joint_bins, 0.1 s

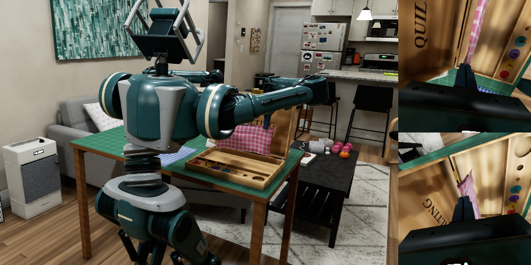R joints 112 51 -110 101 -81 71 -40, 509 -223 208, 21 13 -97, -98 4 -21, 2. L joints 96 17 -89 88 -93 81 -19, 510 -6 208, 20 -15 -97, -98 -2 -20, 2. Torso joints 363. Base. Camera -851 -660 594, 83 48 -29, 51 -86 3

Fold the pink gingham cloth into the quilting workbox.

124 128 124 126 125 118 127 0 123 127 125 125 123 122 128 1 127 128 128 128
